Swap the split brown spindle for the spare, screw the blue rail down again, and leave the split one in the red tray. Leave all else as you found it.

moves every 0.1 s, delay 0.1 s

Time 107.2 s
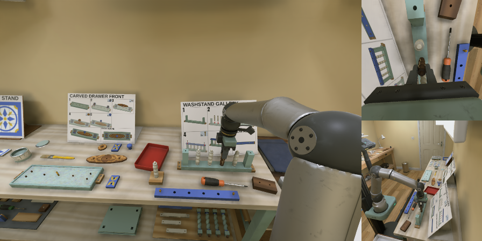C531 R550627376500600500495500400019e554537291

R500472500
R500463500
R500455500
R498452500500499500500
R489455500500497499500e497498495
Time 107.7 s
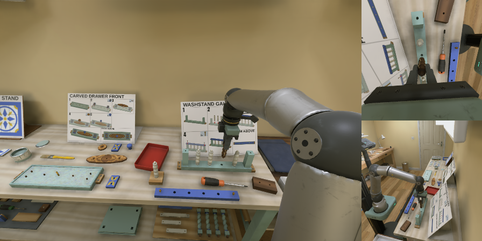C531 R550610376500600500495500400019e552535287

R477462500500495499500
R464478500500493499500
R454493500500491498500
R449500500500490497500
R449500500500490498500
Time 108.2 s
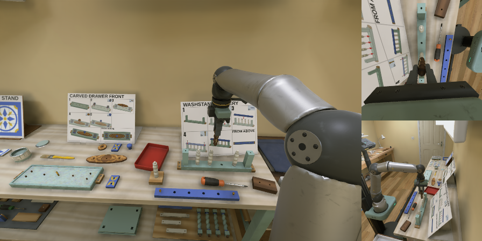C531 R532594376503600501508501400019e546534287

R449500500500489498500
R449500500500489498500
R449501499501490498500
R449502500501490498500
R449504501501489498500e486510520
